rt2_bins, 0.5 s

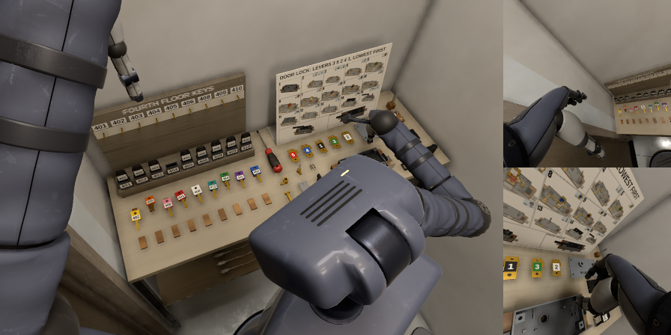R 270 -648 121, -5 -11 -99, 47 -88 7, 23, tips 15 20 124, 15 73 125, 7 43 74, -10 40 66, -21 39 59. L 413 48 762, 0 0 -100, -100 0 0, 96, tips 15 12 123, 21 -106 124, 4 -106 125, -13 -107 122, -28 -104 102. Base. Camera 53 176 1061, 37 -40 -84, -73 -69 1

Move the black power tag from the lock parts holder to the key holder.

0 64 102 123 141 90 47 194 128 128 128 128 128 128 128 128 128 128 128 128 128 128 128 128 128 128 128 128 128 0 128 128 128 128 128 128 128 128 128 128 128 128 128 128 128 128 128 128
